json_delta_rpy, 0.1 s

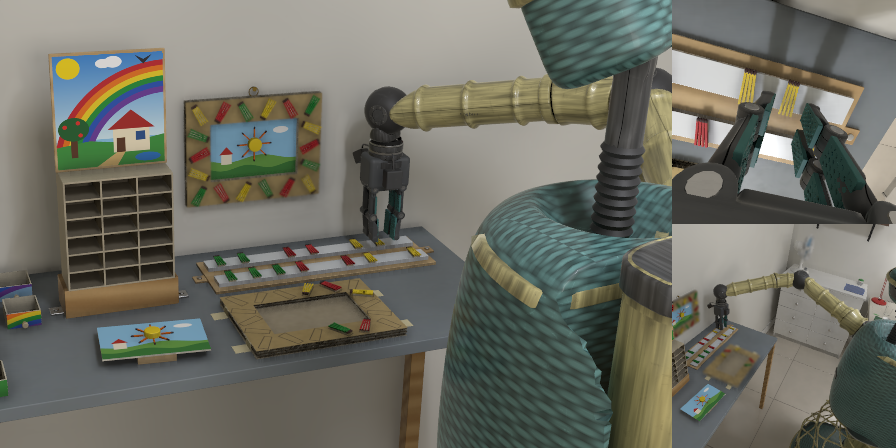R 919 -270 833, -1 1 -100, -16 -99 -1, 30. Base. Camera -745 789 1641, 80 -46 -38, -49 -87 4

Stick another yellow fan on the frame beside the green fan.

{}
